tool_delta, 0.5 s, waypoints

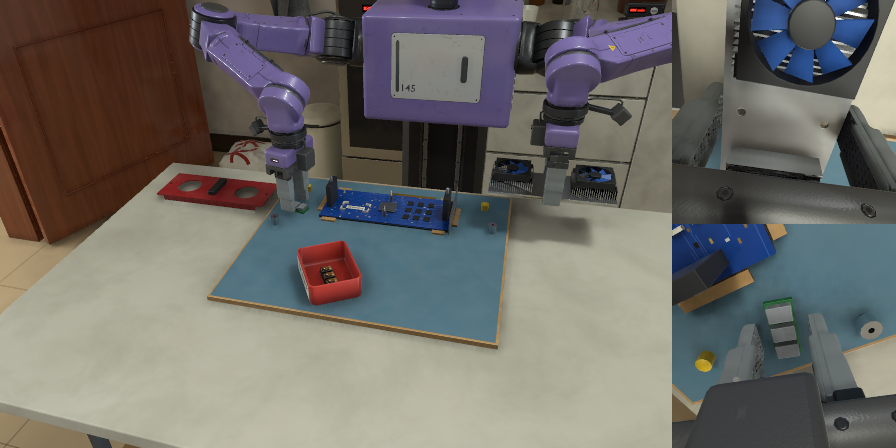R -110 578 989, 0 100 1, -51 1 -86, 38. L 353 514 890, 0 100 0, -30 0 -95, 86. Base. Camera 610, -3 54 84, 100 5 0

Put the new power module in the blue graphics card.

R499500509499500500500 L500500499500500500490 B500500500
